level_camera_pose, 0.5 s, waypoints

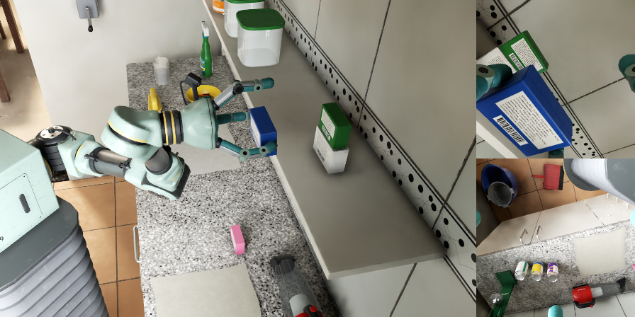R -477 569 404, 0 100 0, 53 0 85, 142, tips 0 -82 147, 71 41 147, -71 41 147. L 57 455 647, 97 2 23, 2 -100 0, 103, tips 0 71 147, 46 -26 147, -47 -27 146. Camera 2069, 2 65 76, 100 -3 0
R381642351500600500553500585142t500500500i500500500m500500500 L514614412597502523502400500103t500500500i500500500m500500500

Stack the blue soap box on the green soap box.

L525600415598502522502400500087i487502499m512503499
